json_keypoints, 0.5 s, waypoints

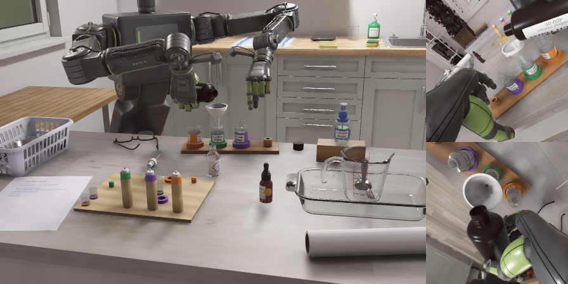R 423 -32 164, -73 63 -28, 18 -22 -96, 48, tips 16 16 124, 22 79 125, 4 80 126, -13 76 122, -28 72 109. L 501 129 114, 15 -14 -98, -69 70 -21, 54, tips 15 0 125, 15 -94 126, 6 -43 74, -10 -40 66, -21 -39 60. Base. Camera 1732 -747 512, -81 48 -32, 52 86 -3
{"right": {"points": [510.4, -106.7, 197.4, 416.8, -24.2, 196.5, 429.1, -39.1, 131.2], "thumb": [16.1, 16.2, 124.2], "index": [22.2, 78.7, 125.5], "middle": [4.3, 80.0, 126.1], "ring": [-12.9, 76.4, 121.9], "little": [-27.8, 72.3, 109.4]}, "left": {"points": [482.6, 145.8, 231.3, 475.5, 154.2, 106.3, 526.1, 103.0, 121.7], "thumb": [15.3, 0.3, 124.5], "index": [14.8, -93.8, 125.7], "middle": [6.4, -43.1, 73.7], "ring": [-9.7, -39.9, 65.8], "little": [-21.0, -38.9, 59.8]}, "base": [0.0, 0.0, 0.000]}

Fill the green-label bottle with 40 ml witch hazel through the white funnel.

{"right": {"points": [512.0, -106.1, 197.6, 419.4, -25.3, 192.9, 426.7, -37.7, 141.3], "thumb": [20.8, 67.9, 103.1], "index": [20.6, 48.7, 117.4], "middle": [4.7, 60.9, 121.3], "ring": [-12.4, 69.6, 120.9], "little": [-27.7, 72.1, 109.4]}, "left": {"points": [482.2, 145.7, 231.5, 475.2, 154.0, 106.5, 525.8, 102.8, 121.9], "thumb": [15.4, 0.1, 124.6], "index": [15.0, -94.0, 125.5], "middle": [6.4, -43.1, 73.8], "ring": [-9.8, -39.9, 65.7], "little": [-20.8, -38.8, 59.9]}, "base": [0.0, 0.1, 0.000]}
